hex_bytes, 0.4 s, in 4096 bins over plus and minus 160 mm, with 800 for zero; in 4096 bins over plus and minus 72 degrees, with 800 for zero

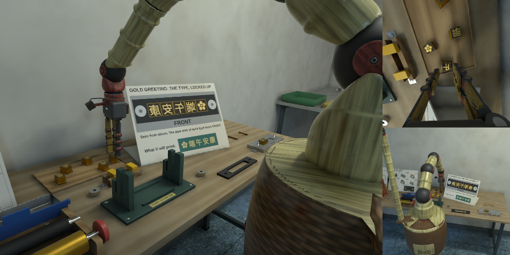R -253 373 879, 0 100 0, -61 0 79, 34. Base. Camera 1229, 2 30 95, 100 -6 0

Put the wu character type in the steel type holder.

7F680E8C6800800807BDA800800800
